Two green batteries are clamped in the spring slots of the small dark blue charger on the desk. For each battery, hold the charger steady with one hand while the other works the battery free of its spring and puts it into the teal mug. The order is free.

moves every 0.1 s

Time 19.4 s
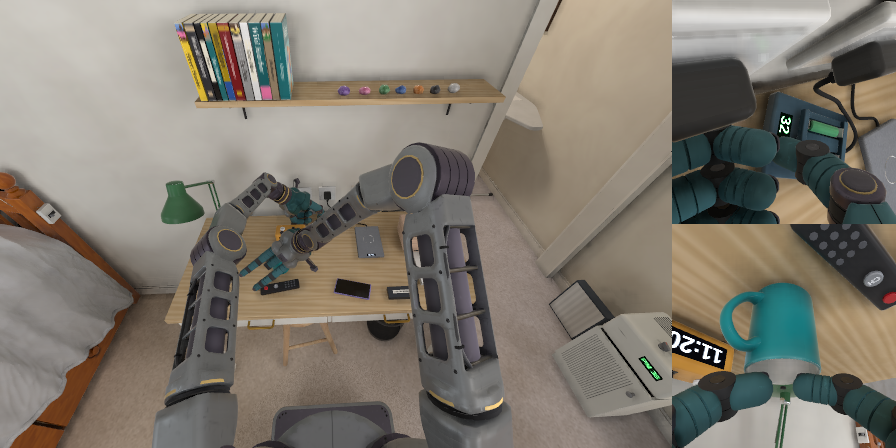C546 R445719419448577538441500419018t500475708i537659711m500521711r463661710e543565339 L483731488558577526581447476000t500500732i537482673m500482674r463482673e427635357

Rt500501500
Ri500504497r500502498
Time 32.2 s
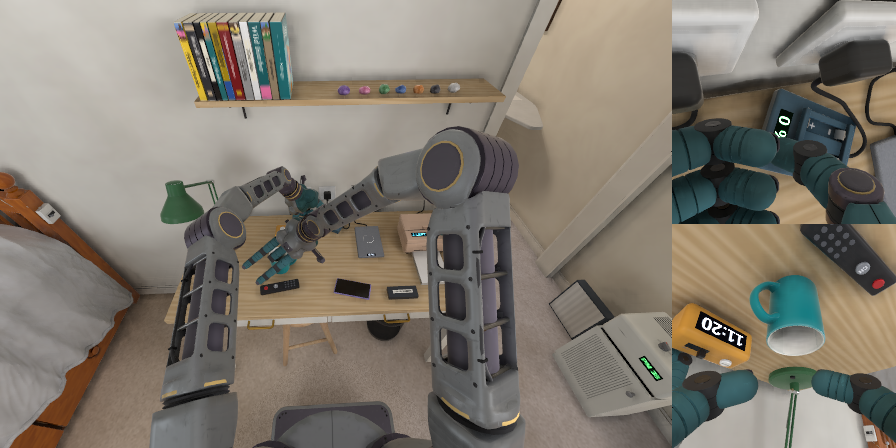C546 R456703417453580537438500422056t500458716i537664707m500542721r463664707e552553329 L484728486538588530592465485000t500497731i537482673m500482674r463482673e432615356

R554485492495505494500m500503506 L511476492500493516500
R555486492494505493500t500498504e524487484 L511469489501494513500
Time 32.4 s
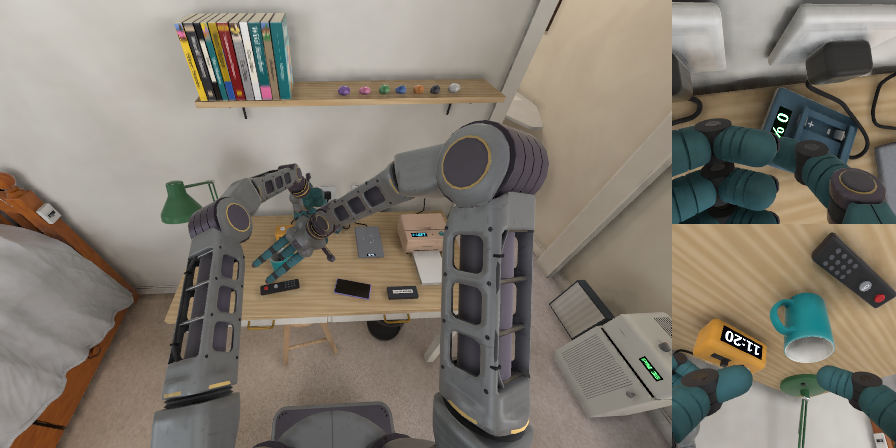C546 R467700415458583536435500424065t500453724i537664707m500546727r463664707e558549325 L486725485527591532596475490000t500499731i537482673m500482674r463482673e438607354

R554485491494506493500t500498502 L510463487501496509500
R554485491493506493500t500500499 L506463484500498506500
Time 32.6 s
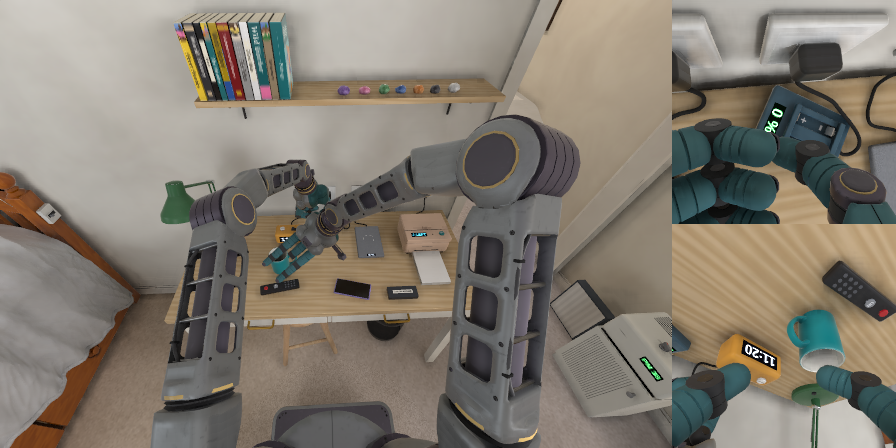C546 R477698413463586534432500426067t500450728i537664707m500545727r463664707e562546320 L487718482520592534598481493000t500500731i537482673m500482674r463482673e443597352

R553486492493506493500t500502497 L497463479499499504500
R552487494493505493500 L489463473498499503500
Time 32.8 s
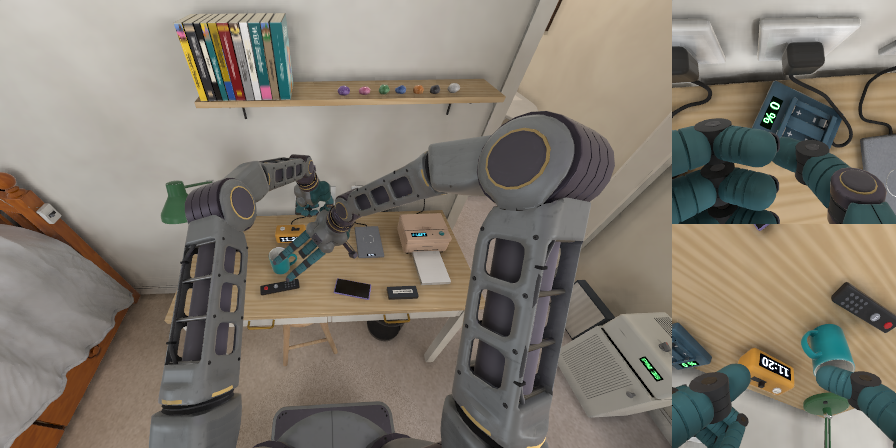C546 R489695412468589532429500429066t500451726i537664707m500545727r463664707e567543316 L487711479517592534598484494000t500500731i537482673m500482674r463482673e444589349

R546488493494505494500 L483462466498498503500
R541488494495505495500 L480464461498498503500
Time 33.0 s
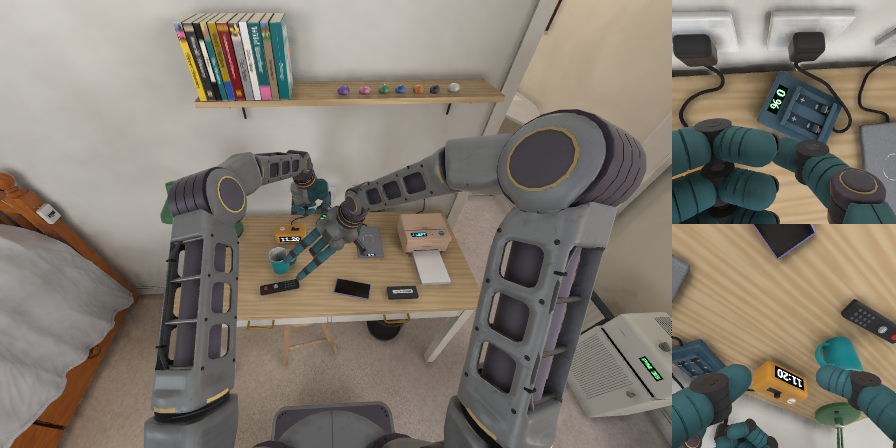C546 R499693410472591529427500432065t500452725i537664707m500545727r463664707e572541313 L484704472515593534599486495000t500500731i537482673m500482674r463482673e442578343

R533490495496504495500 L478470456
R527493496496503496500 L474478454497499502500e482467474
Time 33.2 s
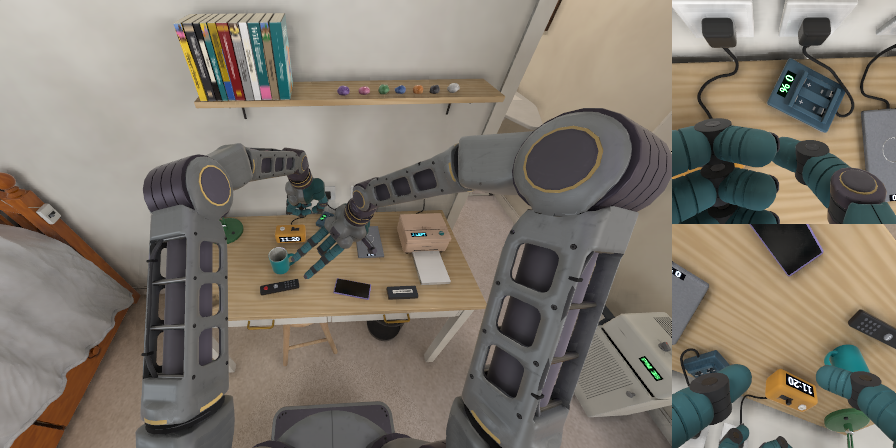C546 R504691410474592528425500433065t500452725i537664707m500545727r463664707e574540311 L480699466513593535599487497000t500500731i537482673m500482674r463482673e439568337

R514496498 L472485452496499503500e482471474
L471489452496499503500
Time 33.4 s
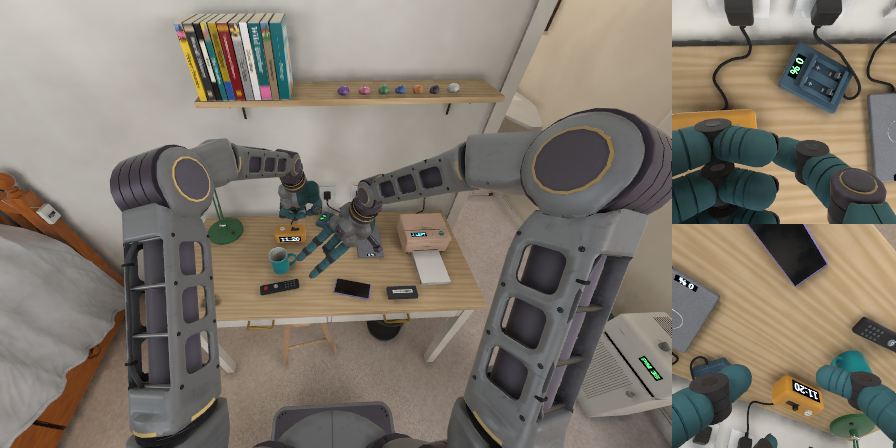C546 R509690409477594526424500435065t500452725i537664707m500545727r463664707e576540310 L475695457512593535599488497000t500500731i537482673m500482674r463482673e435560330

R500499499 L471491451496499503500
L471492451496498502500
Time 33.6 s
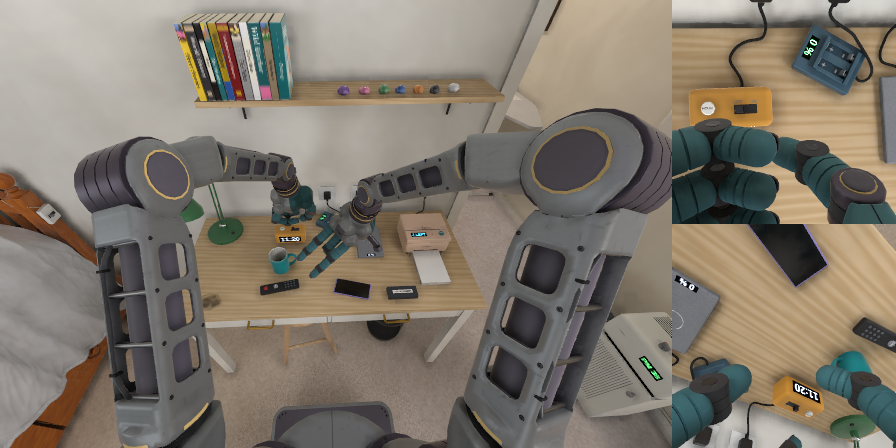C546 R510690409477594526424499435065t500452725i537664707m500545727r463664707e575540310 L467693445509594534600490499000t500500731i537482673m500482674r463482673e432554323

L472492451497498502500
L471491451497499503500
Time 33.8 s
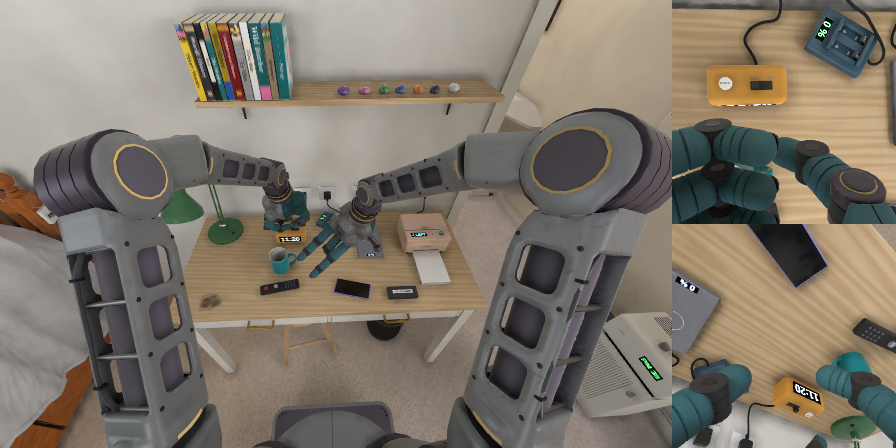C546 R510690409477594526424500435065t500452725i537664707m500545727r463664707e575540310 L462692435508594533600491501000t500500731i537482673m500482674r463482673e429548316

L471491452496499503500
L473492453496499503500
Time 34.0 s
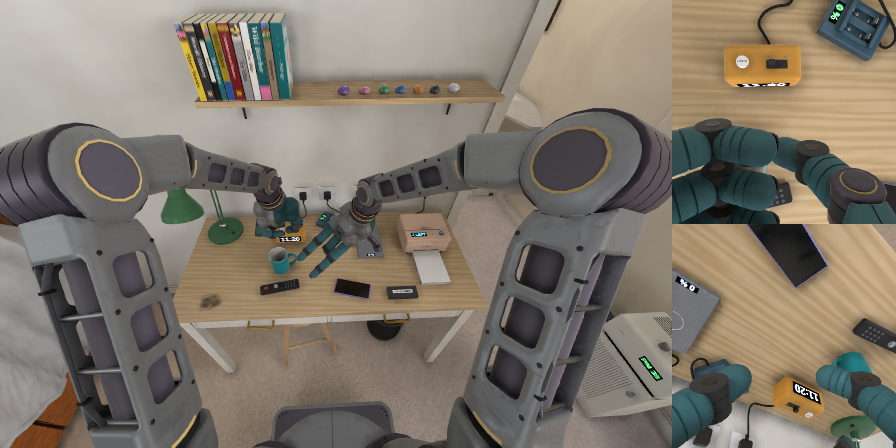C546 R510690409477594526424500435065t500452725i537664707m500545727r463664707e575540310 L456690426506594533600493501000t500500731i537482673m500482674r463482673e427543309

L475494458497499503500
L479494463497499502500
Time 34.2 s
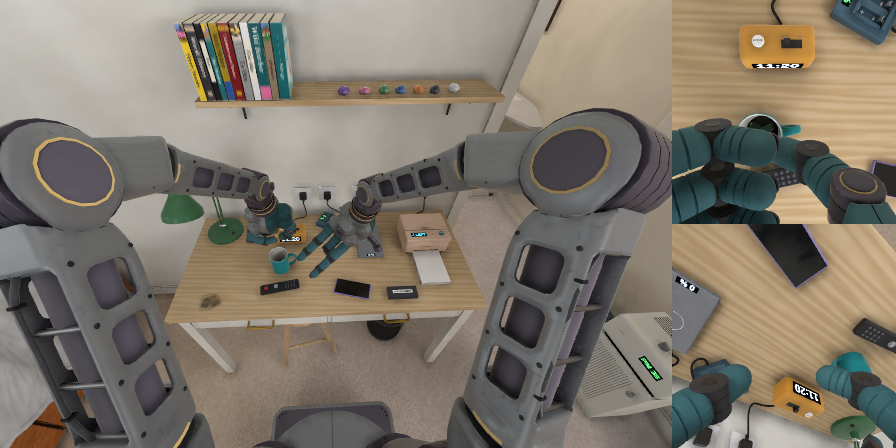C546 R510690409477594526424500435065t500452725i537664707m500545727r463664707e575540310 L450689417504595532600495502000t500500731i537482673m500482674r463482673e425539302

L483494470497499502500
L487495476497499502500e492496489
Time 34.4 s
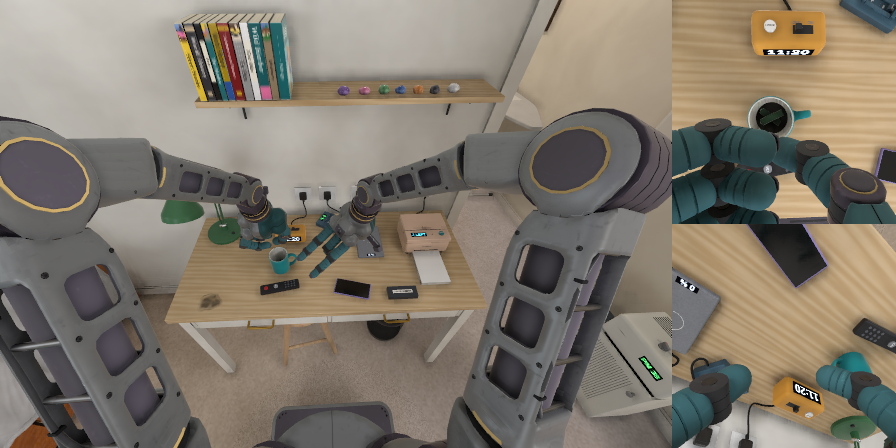C546 R510690409477594526424500435065t500452725i537664707m500545727r463664707e575540310 L447688411503595532600495503000t500500731i537482673m500482674r463482673e424536297

L492497486e495500497
hold
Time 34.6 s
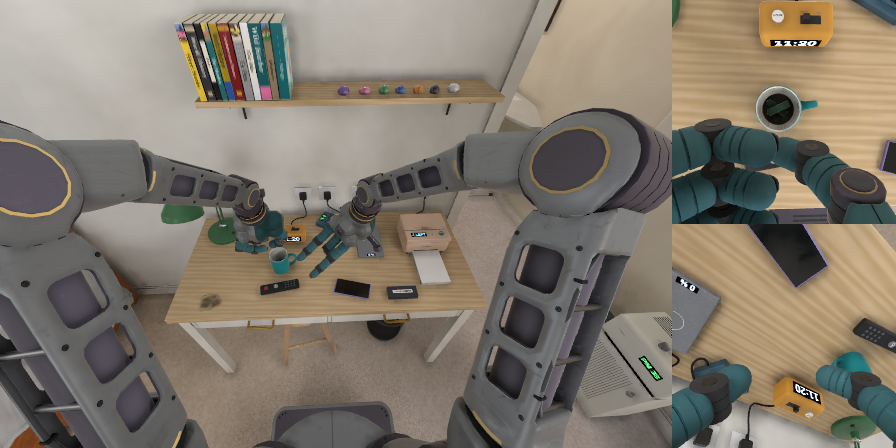C546 R510690409478594526424500435065t500452725i537664707m500545727r463664707e575540311 L444688407502595531600497503000t500500731i537482673m500482674r463482673e422535295

hold
R501498500
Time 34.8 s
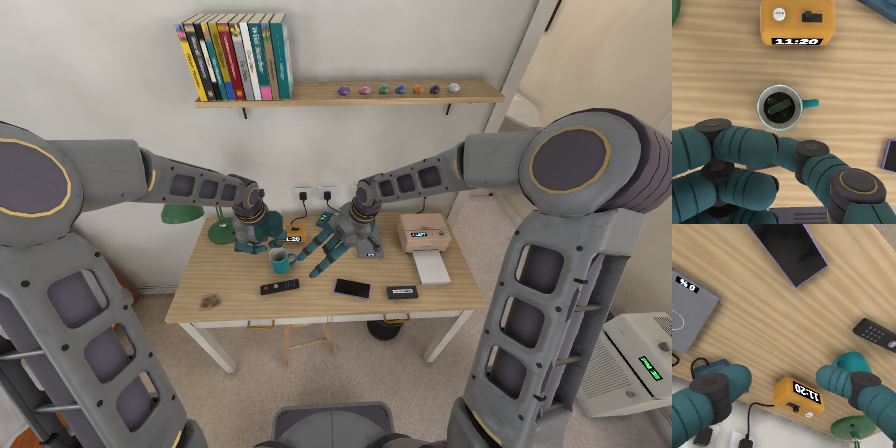C546 R510690409478594526424500435065t500452725i537664707m500545727r463664707e575540310 L444688407502595530600497503000t500500731i537482673m500482674r463482673e422535295

hold
hold
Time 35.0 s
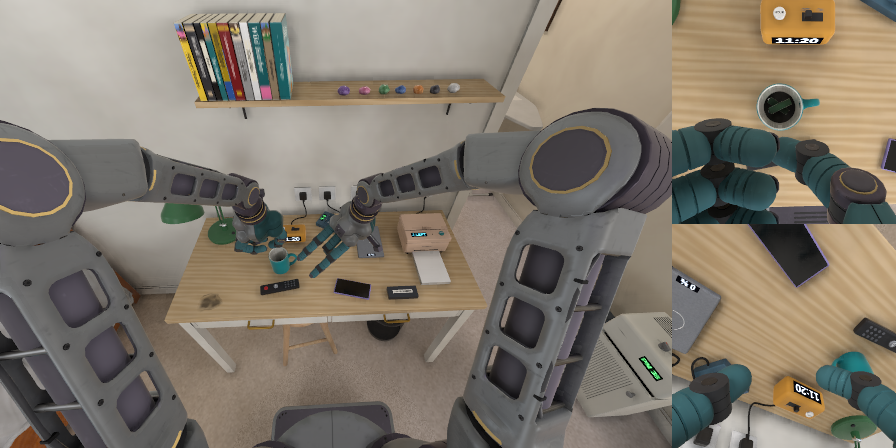C546 R510690409478594526424500435065t500452725i537664707m500545727r463664707e575540310 L444688407502596530600497503000t500500731i537482673m500482674r463482673e422535295

L501497499
L502497499
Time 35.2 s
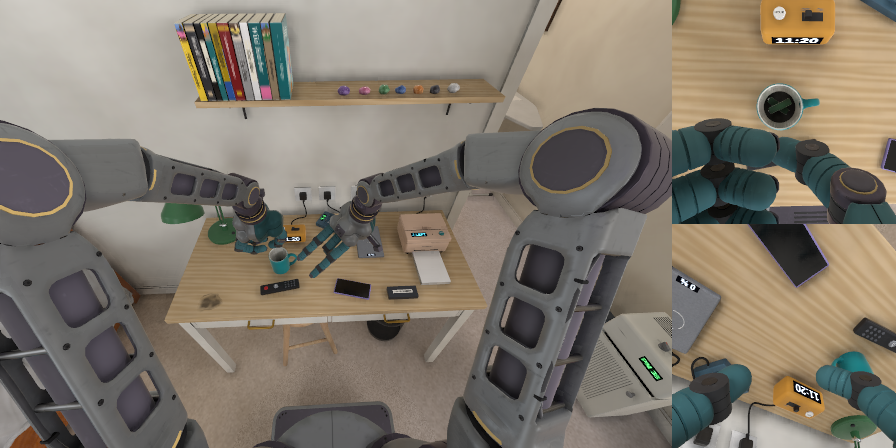C546 R510690409478594526424500435065t500452725i537664707m500545727r463664707e575540310 L444688407502596529600497503000t500500731i537482673m500482674r463482673e422535295

R501498499
hold
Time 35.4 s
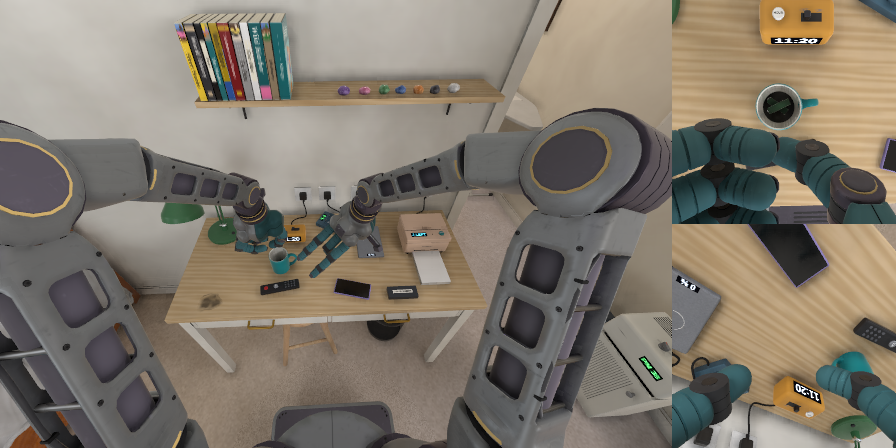C546 R510690409478594526424500435065t500452725i537664707m500545727r463664707e575540310 L445688407502596530600497503000t500500731i537482673m500482674r463482673e422535295

L500498499
hold
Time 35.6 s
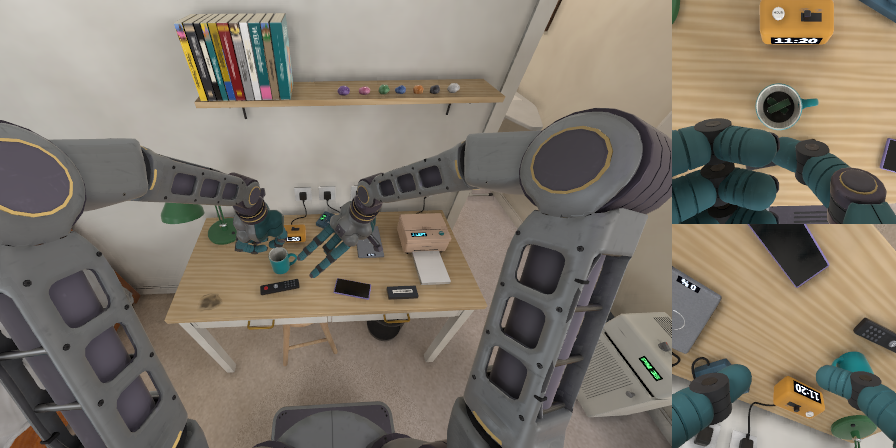C546 R510690409477594526424500435065t500452725i537664707m500545727r463664707e575540310 L445688407502596529600497503000t500500731i537482673m500482674r463482673e422535295

hold
hold
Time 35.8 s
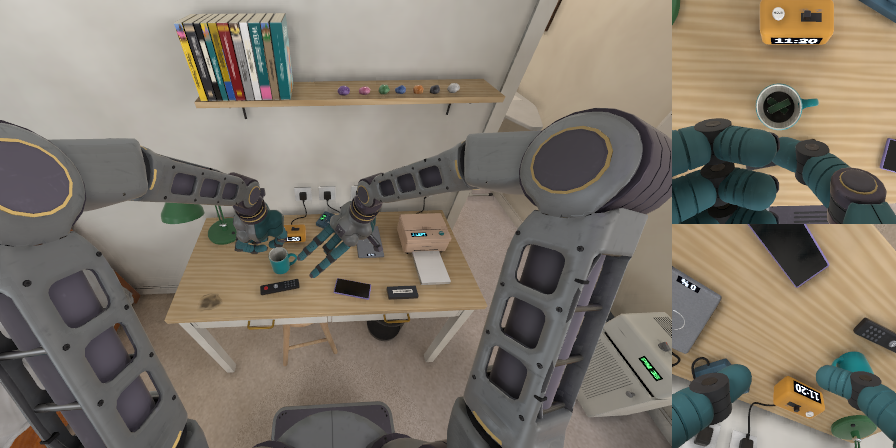C546 R510690409478594526424500435065t500452725i537664707m500545727r463664707e575540310 L445688407502596529600497503000t500500731i537482673m500482674r463482673e422535295

hold
hold
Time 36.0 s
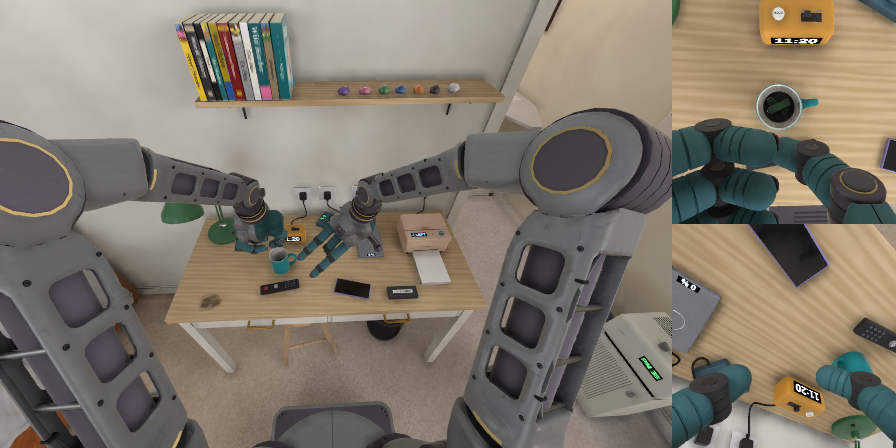C546 R510690409478594526424500435065t500452725i537664707m500545727r463664707e575540310 L445688407502596529600497503000t500500731i537482673m500482674r463482673e422535295

hold
hold
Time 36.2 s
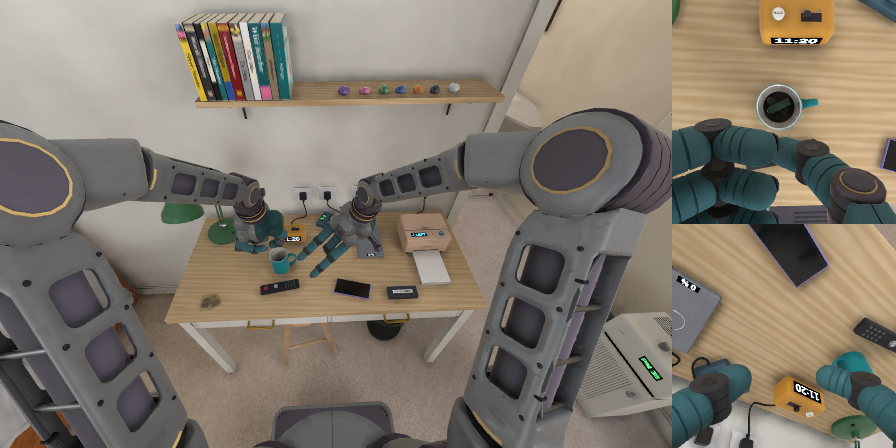C546 R510690409478594526424500435065t500452725i537664707m500545727r463664707e575540310 L445688407502596529600497503000t500500731i537482673m500482674r463482673e422535295

done
